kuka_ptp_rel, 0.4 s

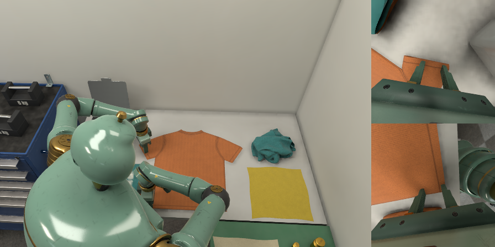R joints 74 -11 -107 96 -144 97 -52, 259 116 14, -1 0 -100, -72 -69 1, 40. L joints 70 67 -91 105 -131 81 4, 415 362 14, 0 1 -100, 26 97 1, 40. Torso joints 327. Base. Camera -35 -414 1131, 47 49 -74, 72 -70 -1

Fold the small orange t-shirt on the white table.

R: PTP_REL {A1 -0.04, A2 -0.22, A3 0.00, A4 -0.51, A5 0.07, A6 -0.14, A7 -0.20}
R: GRIP(37.0)
L: PTP_REL {A1 -0.15, A2 0.18, A3 0.08, A4 -0.11, A5 0.19, A6 -0.32, A7 -0.15}
L: GRIP(33.8)
